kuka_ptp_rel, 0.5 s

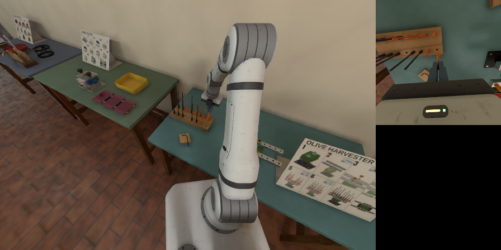R joints 7 33 106 0 41 28, 579 -65 192, 1 0 -100, -58 -81 -1, 4. Torso joints 543. Base. Camera -1 141 808, 61 -7 -79, -12 -99 0

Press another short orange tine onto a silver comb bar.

PTP_REL {A1 8.25, A2 -14.17, A3 8.70, A4 -0.47, A5 5.62, A6 -7.96}
GRIP(0.0)
